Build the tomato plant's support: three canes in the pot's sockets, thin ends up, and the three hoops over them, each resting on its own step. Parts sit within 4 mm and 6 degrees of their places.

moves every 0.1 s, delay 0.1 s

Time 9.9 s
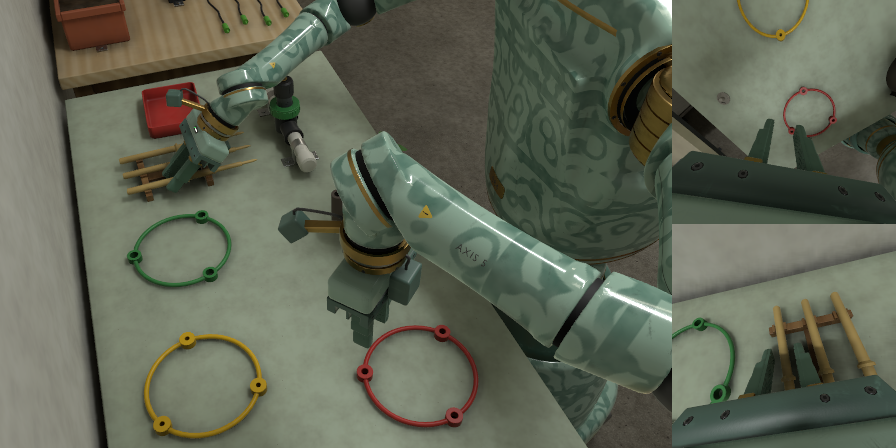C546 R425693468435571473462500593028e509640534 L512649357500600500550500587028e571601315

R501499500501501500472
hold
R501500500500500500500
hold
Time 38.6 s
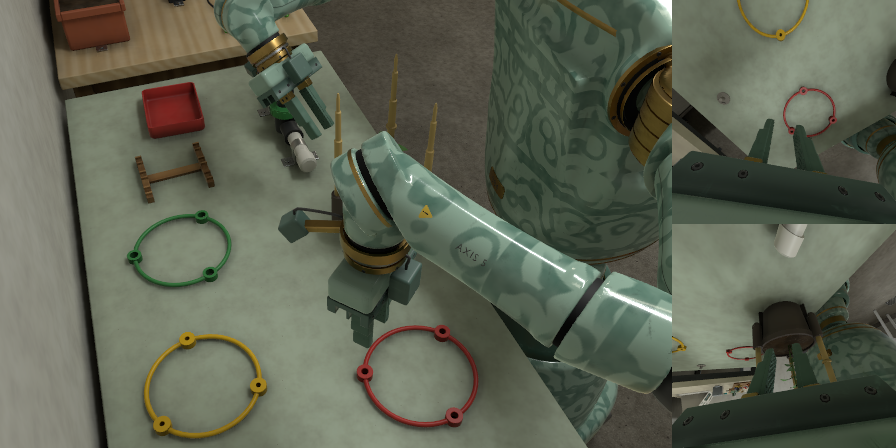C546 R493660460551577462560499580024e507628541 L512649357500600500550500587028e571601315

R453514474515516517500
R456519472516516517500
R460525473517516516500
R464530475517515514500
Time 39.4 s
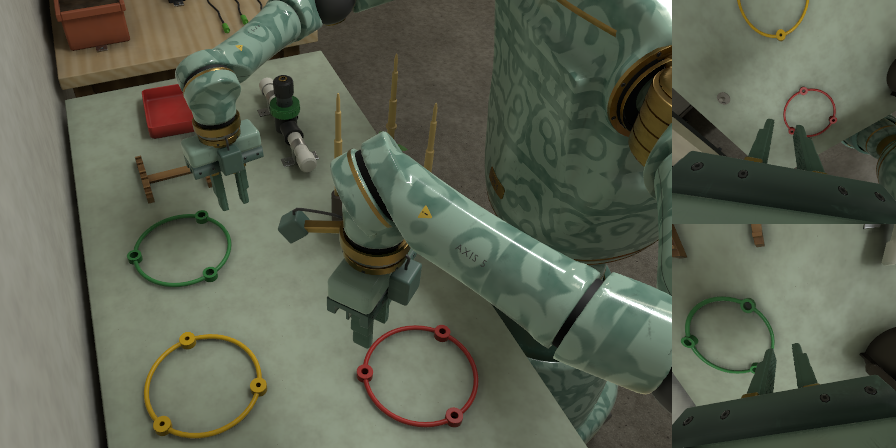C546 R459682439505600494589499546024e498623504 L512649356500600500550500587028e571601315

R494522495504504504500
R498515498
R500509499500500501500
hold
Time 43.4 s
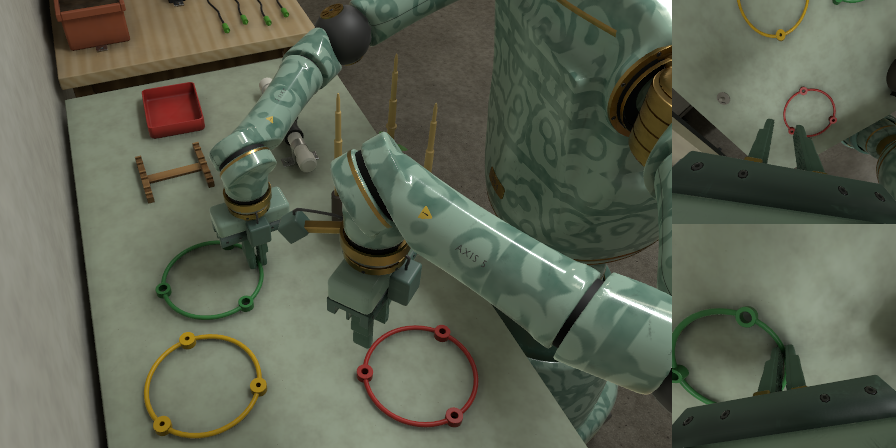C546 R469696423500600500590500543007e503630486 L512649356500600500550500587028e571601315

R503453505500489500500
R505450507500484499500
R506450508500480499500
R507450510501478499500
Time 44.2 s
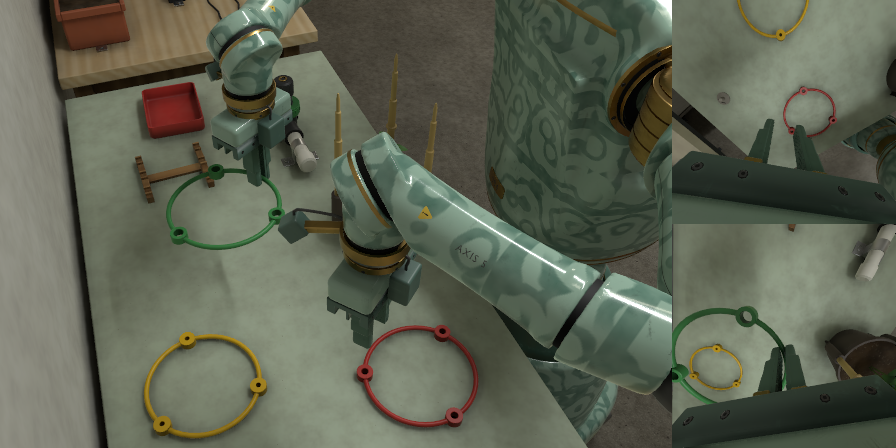C546 R474654429499600500556500583007e496603498 L512649356500600500550500587028e571601315

R511451512501476499500
R513451513500476500500
R515452514500476500500
R517455515500474499500
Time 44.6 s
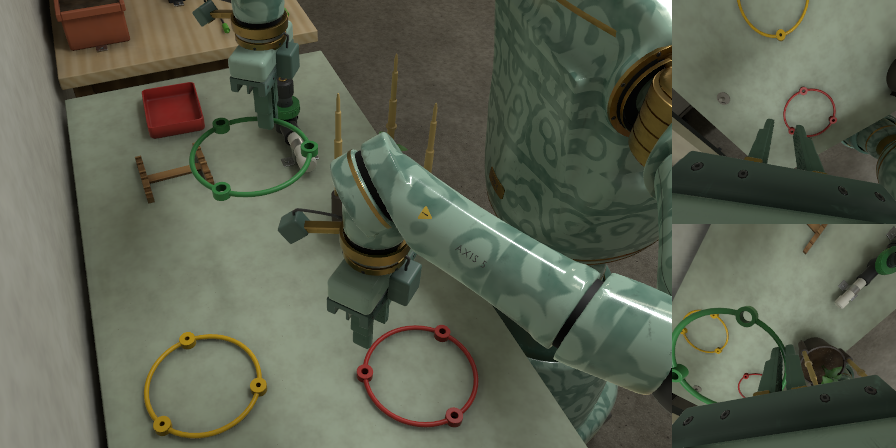C546 R479633435499600500522500597007e496588504 L512649356500600500550500587028e571601315

R519458516500472499500
R521466516501472500500
R522475516501472500500
R521483515500472499500
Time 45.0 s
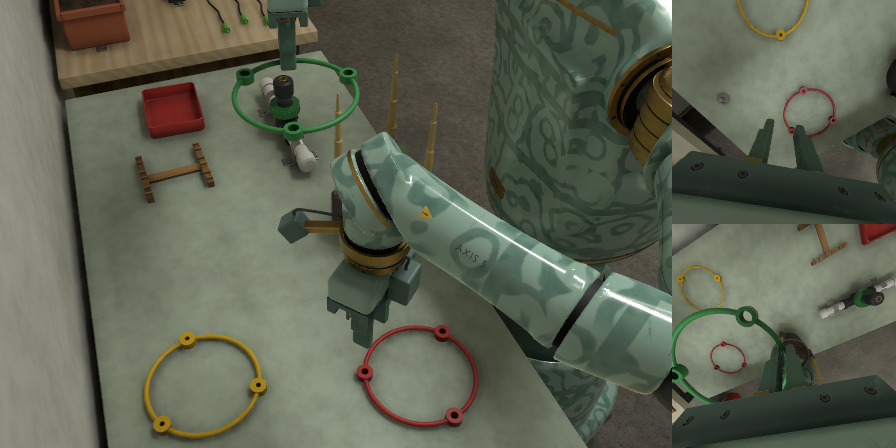C546 R488614443498600501475499597007e501573513 L512649356500600500550500587028e571601315

R521489514500471499500
R521496514500471500500
R521502513500472500500
R520510513500473499500e499508514
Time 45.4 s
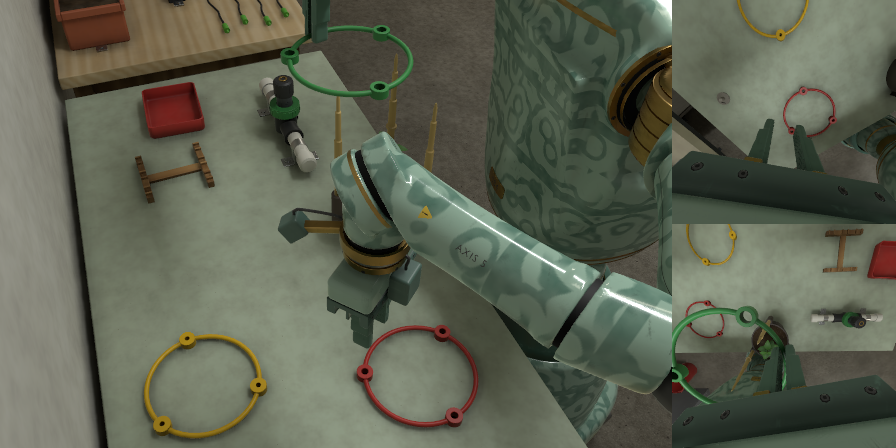C546 R496610448498600500440499580007e502571519 L512649356500600500550500587028e571601315

R518517511500476499500e497513513
R511520507500485499500e497512508
R505518504500493500500e496513503
R502513501e497510503
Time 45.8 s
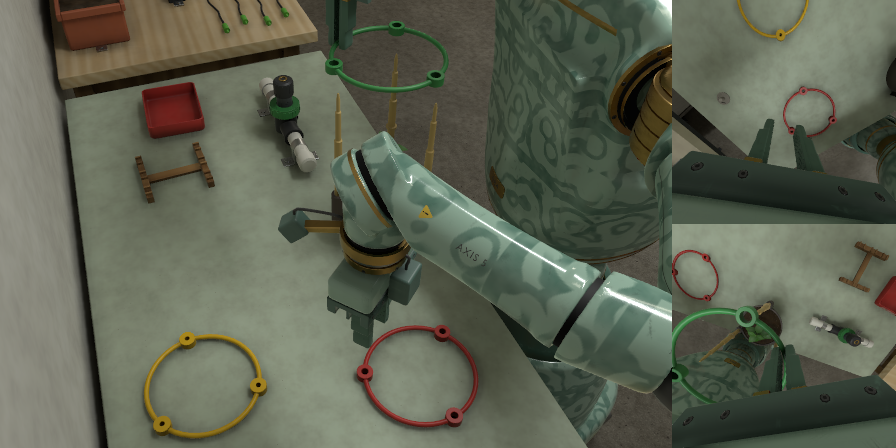C546 R504617453499600499417499555007e502575524 L512649357500600500550500587028e571601315

R501508500500500500500
hold
hold
hold
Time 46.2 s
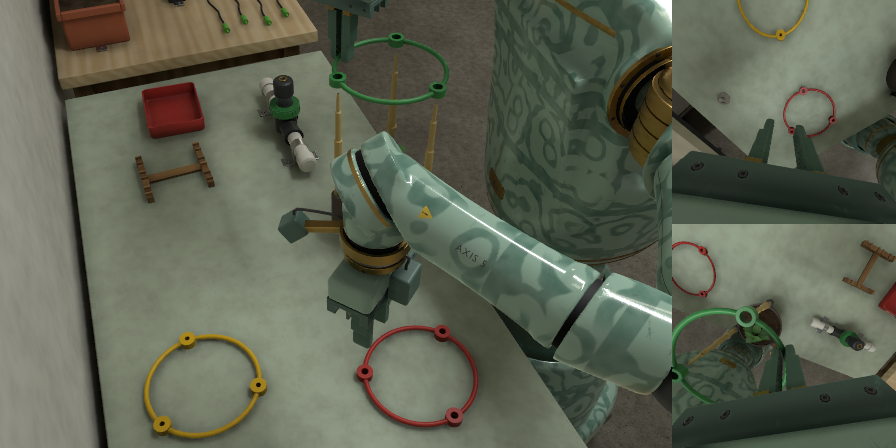C546 R504621453499600500416499554007e501578525 L512649356500600500550500587028e571601315

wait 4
R502505501
R502511501499501499500
R501513501
R501512501
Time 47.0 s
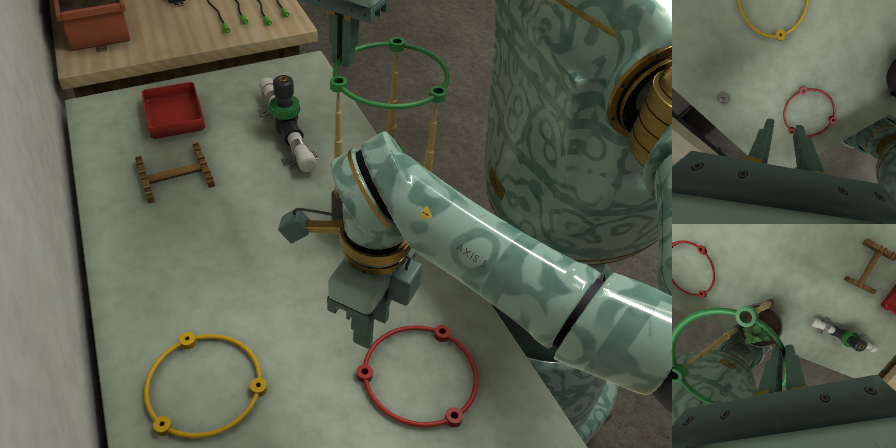C546 R504623453499600499416500554007e500579525 L512649356500600500550500587028e571601315

R501515500
R500519500
R500525500
R500528500
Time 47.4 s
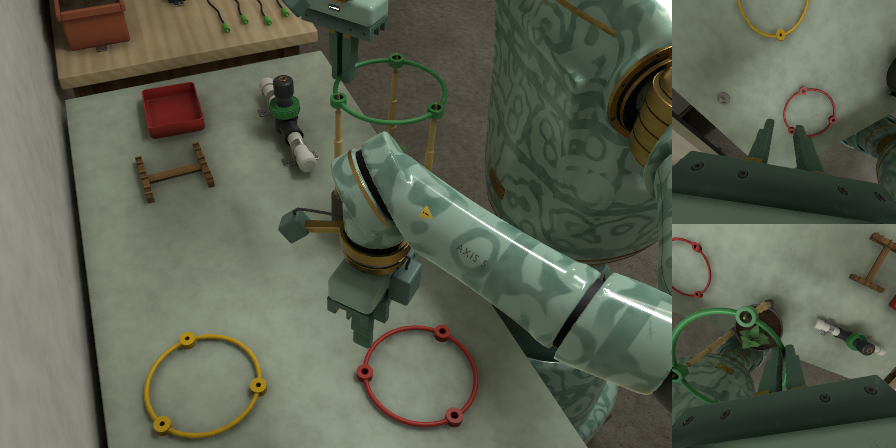C546 R504631454500600499416500554007e499584526 L512649356500600500550500587028e571601315

R501529501
R501530501
R501530500
R501529500
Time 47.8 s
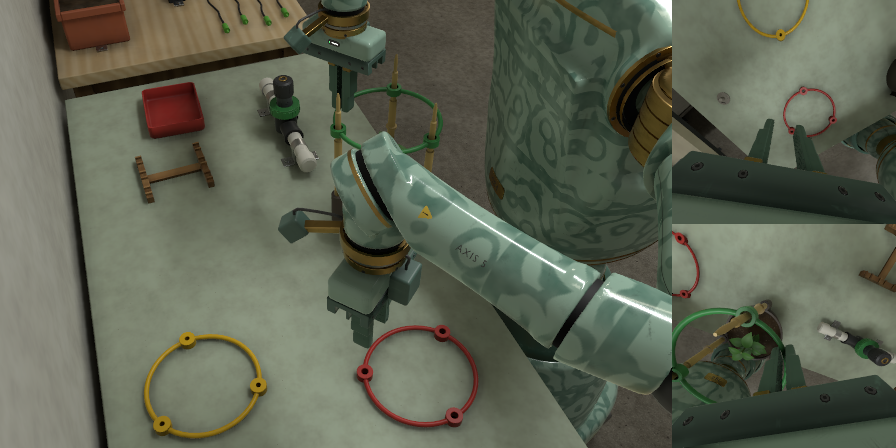C546 R504644454500600499416500555007e498592526 L512649357500600500550500587028e571601315

R501525500
R500519500
R500512500
R501507501500500501517
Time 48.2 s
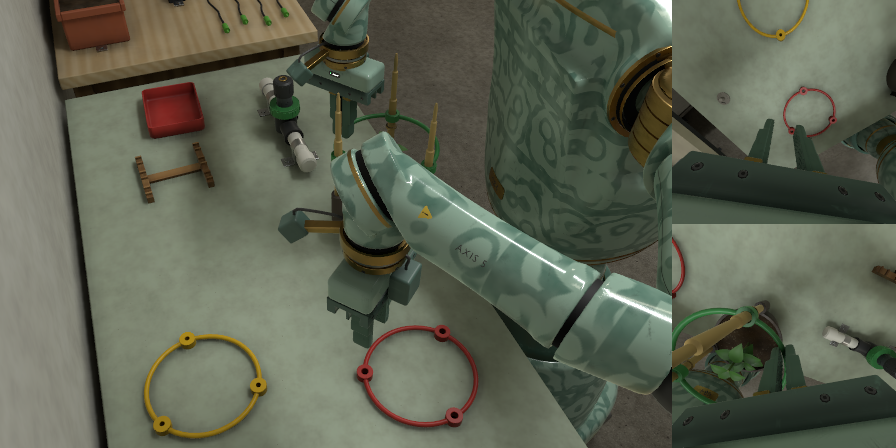C546 R504655453500600499416500555007e497599526 L512649357500600500550500587028e571601315

R501503501
hold
hold
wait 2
R500488500 L504511500500500500496
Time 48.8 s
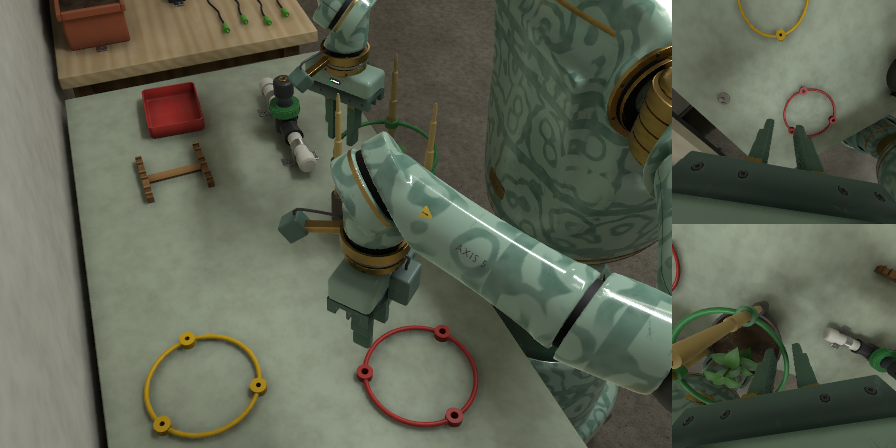C546 R504657454499600499416500555024e497600526 L512649356500600500550500587028e571601315

R500477503 L508524499
R498471514500499499500 L512535498
R494469526 L514543498
R492474537 L515546498
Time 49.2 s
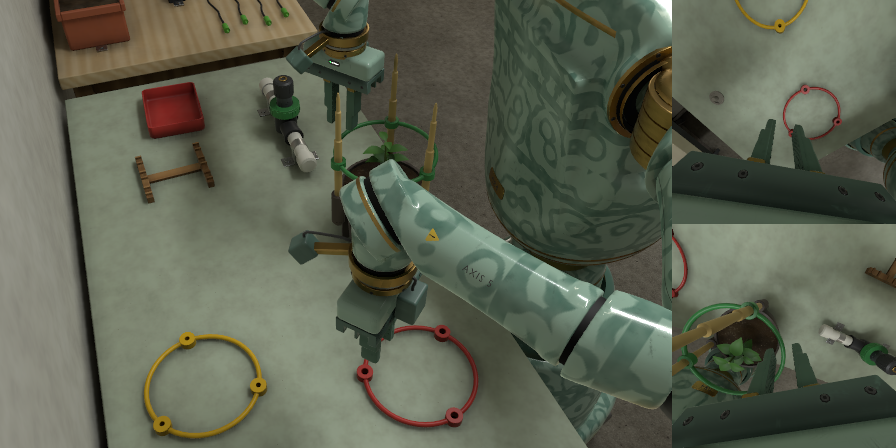C546 R504649456499600499416500554024e498595529 L515659356500600500550500587024e573605314

R491482544501499500500 L515547498
R492492547 L512546498
R493501548501499499500 L509542499
R493507549501499499500 L506532499
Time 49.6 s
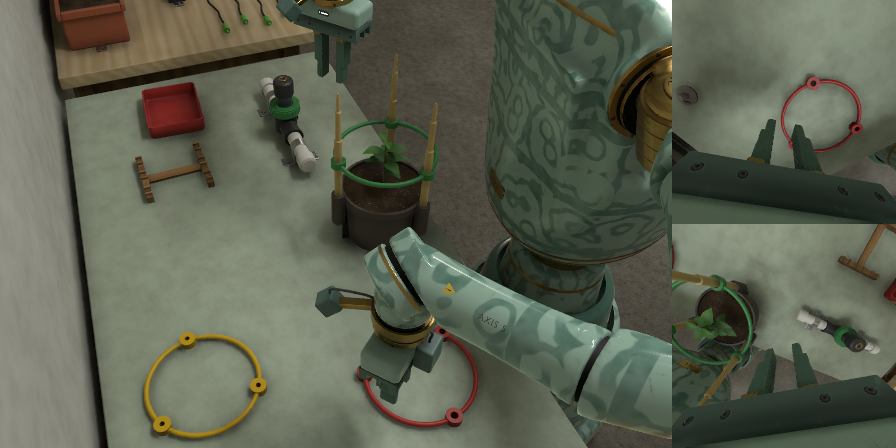C546 R500641474499600499415500553024e506590547 L520680355500600500550500587024e578613314

R494511549501499500500 L503521500
R495513546501499500500 L501513501
R496513541501499500500 L501507500
R497510531501499500500 L500503499
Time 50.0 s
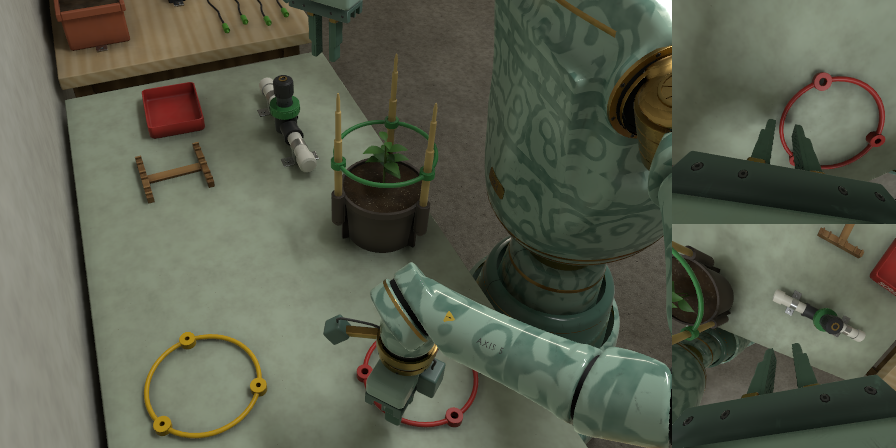C546 R497645495500600499414500552024e519593564 L522691355500600500550500587024e578617314

R498506521501499500500
R499504513
R499502507
R500501503
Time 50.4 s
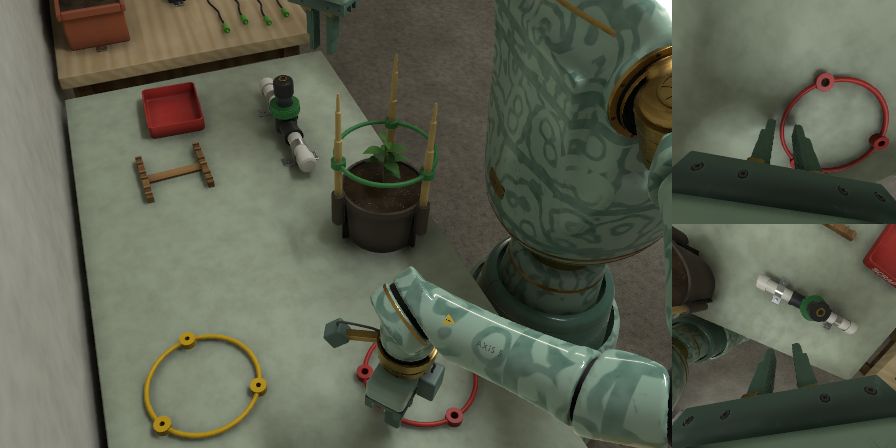C546 R496648506500600499414500550024e527596571 L522692354500600500550500587024e578617314

R500500501
hold
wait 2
L499504500500499500500
L498509500
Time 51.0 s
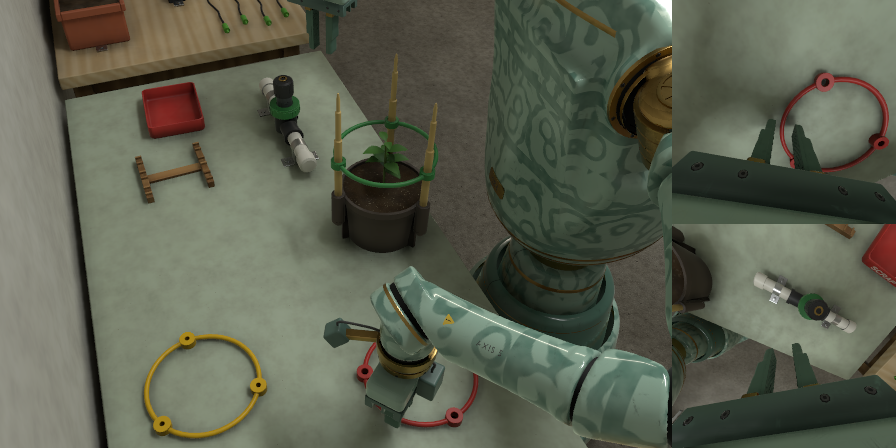C546 R495649507500600500414500551024e527596571 L522692354500600500549500587024e578617315

L498510500
L499508500
L500505500
L501503500
